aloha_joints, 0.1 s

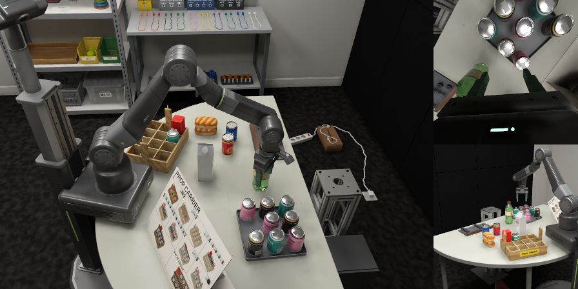R joints -14 47 70 0 64 38, 636 82 216, -1 0 -100, -40 -92 0, 72. Torso joints 478. Base. Camera 649 -879 1184, -15 74 -65, 98 22 2
[-0.252, 0.820, 1.220, 0.007, 1.110, 0.663, 0.66, 0.478, 0.000, 0.000, 0.000]

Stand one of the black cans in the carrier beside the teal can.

[-0.219, 0.908, 1.167, 0.003, 1.067, 0.602, 0.69, 0.478, 0.000, 0.000, 0.000]
